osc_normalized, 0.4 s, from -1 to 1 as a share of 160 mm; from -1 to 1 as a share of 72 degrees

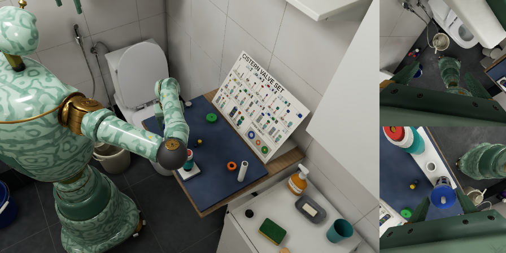R 293 -388 150, -1 -1 -100, -66 75 0, 66. L 478 246 392, 0 0 -100, 0 -100 0, 110. Base. Camera -319 -826 1115, 53 30 -79, 50 -87 1

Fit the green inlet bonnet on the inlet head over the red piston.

[0.050, -0.020, 0.153, 0.000, 0.001, 0.107, -0.20, 0.000, 0.000, 0.000, 0.000, 0.000, 0.000, -1.00, 0.000, 0.000, 0.000]
